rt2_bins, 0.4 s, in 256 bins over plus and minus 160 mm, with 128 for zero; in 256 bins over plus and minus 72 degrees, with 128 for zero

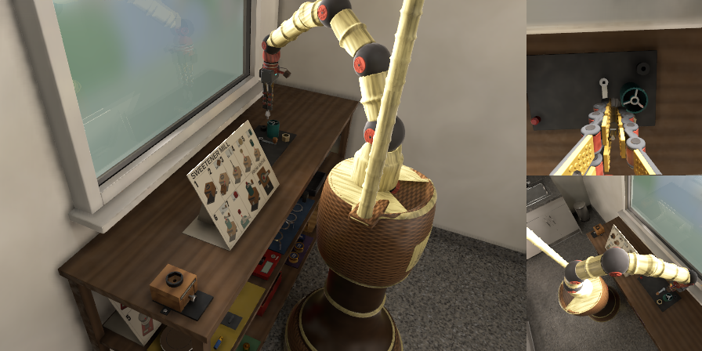R 664 -227 1011, 1 0 -100, 23 -97 1, 6. Base. Camera -338 1153 1823, 48 -66 -58, -79 -61 4

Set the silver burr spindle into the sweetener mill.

0 74 180 145 128 128 128 254 128 128 128
